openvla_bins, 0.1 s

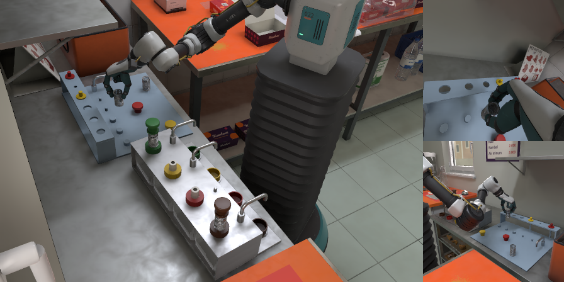R -319 -161 1457, -12 80 59, -97 -23 12, 24, tips 15 26 124, 23 64 125, 7 66 126, -10 43 56, -22 42 51. Base. Camera 1834, 7 -74 -67

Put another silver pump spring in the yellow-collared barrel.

133 136 112 128 117 119 24 128 128 128 128 128 128 128 128 128 128 128 128 128 128 128 128 128 128
